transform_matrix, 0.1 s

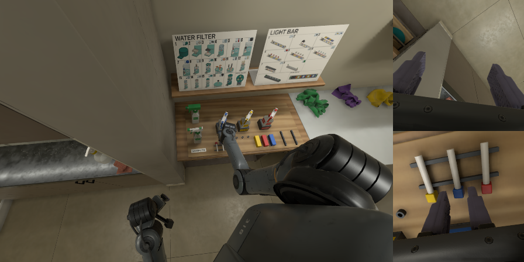R 298 -464 906, 0 0 -100, 70 72 0, 29. L 310 91 1148, 0 0 -100, 0 100 0, 94. Base. Head -50 65. Camera 199 -47 1886, 28 -33 -90, -77 -64 0
right matrix: -0.718 0.696 0.002 0.298 0.696 0.718 0.000 -0.464 -0.002 0.002 -1.000 0.906; gripper: 0.029
left matrix: -1.000 0.000 0.000 0.310 0.000 1.000 0.000 0.091 0.000 0.000 -1.000 1.148; gripper: 0.094
base: 0.000 0.000 0.000
head: -0.872 1.126

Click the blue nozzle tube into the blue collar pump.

right matrix: -0.712 0.702 0.002 0.298 0.702 0.712 0.000 -0.464 -0.002 0.002 -1.000 0.893
